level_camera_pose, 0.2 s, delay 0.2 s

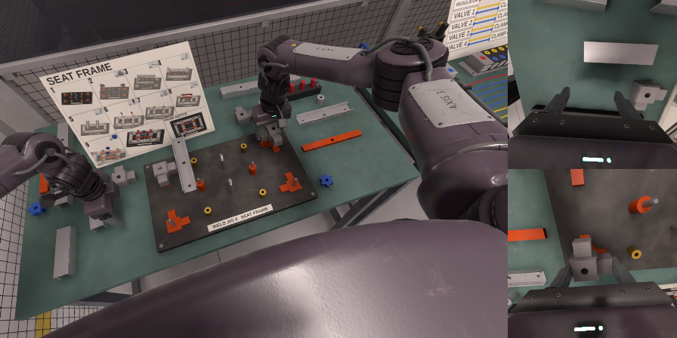R 53 648 508, 0 100 0, -94 0 -34, 68. L -389 663 251, 0 100 0, -35 0 94, 84. Base. Head -20 60. Camera 707, 0 87 50, 100 0 0
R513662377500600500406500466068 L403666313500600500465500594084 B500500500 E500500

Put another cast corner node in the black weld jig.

R513664377500600500406500466059
